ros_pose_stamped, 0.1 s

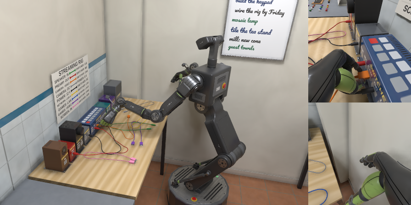R 468 -215 981, 13 46 -88, 95 -30 -2, 96, tips 15 -12 123, 21 106 124, 4 106 125, -13 107 122, -28 104 102. L 528 601 854, 53 32 -78, 54 -84 2, 5, tips 13 -34 124, 15 -64 126, 7 -45 63, -10 -43 56, -22 -42 50. Base. Camera -857 1654 1826, 58 -70 -42, -75 -66 4
right_pose: {position: {x: 0.4679, y: -0.2151, z: 0.9806}, orientation: {x: -0.783, y: -0.572, z: -0.194, w: 0.153}}
right_gripper: {position: 0.0960}
right_thumb: {thumb_x: 0.0150, thumb_y: -0.0121, thumb_z: 0.1231}
right_index: {index_x: 0.0211, index_y: 0.1057, index_z: 0.1242}
right_middle: {middle_x: 0.0040, middle_y: 0.1064, middle_z: 0.1253}
right_ring: {ring_x: -0.0125, ring_y: 0.1067, ring_z: 0.1216}
right_little: {little_x: -0.0282, little_y: 0.1044, little_z: 0.1022}
left_pose: {position: {x: 0.5279, y: 0.6011, z: 0.8536}, orientation: {x: -0.905, y: -0.268, z: -0.319, w: 0.085}}
left_gripper: {position: 0.0051}
left_thumb: {thumb_x: 0.0126, thumb_y: -0.0344, thumb_z: 0.1237}
left_index: {index_x: 0.0149, index_y: -0.0643, index_z: 0.1261}
left_middle: {middle_x: 0.0067, middle_y: -0.0446, middle_z: 0.0626}
left_ring: {ring_x: -0.0104, ring_y: -0.0432, ring_z: 0.0557}
left_little: {little_x: -0.0219, little_y: -0.0421, little_z: 0.0504}
base: {forward: 0.0000, left: 0.0000, turn_left: 0.000}

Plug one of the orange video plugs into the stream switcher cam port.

right_pose: {position: {x: 0.4689, y: -0.2146, z: 0.9802}, orientation: {x: -0.783, y: -0.572, z: -0.194, w: 0.153}}
right_thumb: {thumb_x: 0.0149, thumb_y: -0.0120, thumb_z: 0.1231}
right_ring: {ring_x: -0.0126, ring_y: 0.1067, ring_z: 0.1216}
right_little: {little_x: -0.0282, little_y: 0.1043, little_z: 0.1022}
left_pose: {position: {x: 0.5318, y: 0.6023, z: 0.8533}, orientation: {x: -0.905, y: -0.265, z: -0.321, w: 0.084}}
left_gripper: {position: 0.0080}
left_thumb: {thumb_x: 0.0131, thumb_y: -0.0313, thumb_z: 0.1237}
left_index: {index_x: 0.0149, index_y: -0.0674, index_z: 0.1261}
left_middle: {middle_x: 0.0066, middle_y: -0.0447, middle_z: 0.0626}
left_ring: {ring_x: -0.0106, ring_y: -0.0433, ring_z: 0.0555}
left_little: {little_x: -0.0221, little_y: -0.0420, little_z: 0.0501}
base: {forward: -0.0001, left: 0.0000, turn_left: 0.000}
